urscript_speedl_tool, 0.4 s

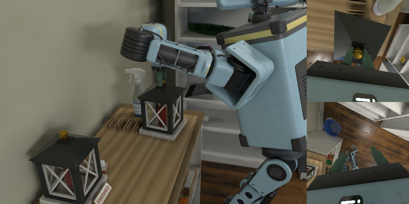R 566 445 1675, 0 100 1, 95 0 31, 77. L 14 529 1245, -2 100 0, 42 1 91, 27. Base. Camera 783, -2 45 89, 100 5 0

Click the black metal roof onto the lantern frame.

speedl(in_tool([0.000, 0.000, 0.000, 0.00, 0.00, 0.00]), a=5) # right
rq_move(77) # right
speedl(in_tool([0.001, -0.001, -0.020, 0.00, 0.00, 0.00]), a=5) # left
rq_move(254) # left
set_base([0.000, 0.000, 0.000])
